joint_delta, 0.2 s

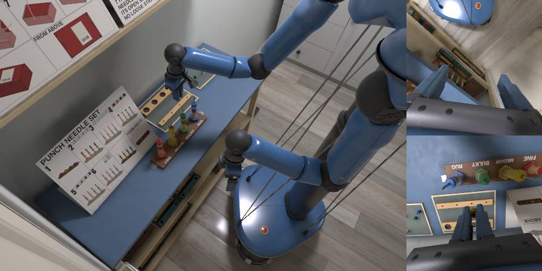R joints -3 21 88 0 -109 33, 556 -189 198, 0 -1 -100, 50 87 -1, 13. L joints -11 -10 123 0 -113 11, 354 161 183, 0 0 -100, 0 100 0, 94. Torso joints 836. Base. Camera 472 628 1143, -2 -55 -84, -100 -1 3

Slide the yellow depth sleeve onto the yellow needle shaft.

R442529469503502559488 B500500500
